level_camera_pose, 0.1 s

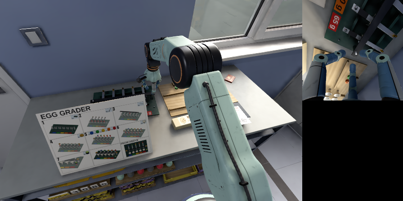R 4 589 622, -3 100 3, -16 -3 99, 41, tips 0 -29 147, 24 14 147, -24 14 146. Base. Head -15 48. Camera 704, 0 74 67, 100 0 0
R501647405497600503484497599041t500500500i500500500m500500500 B500500500 E500500

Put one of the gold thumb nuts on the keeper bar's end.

R517647406498600502485498599041
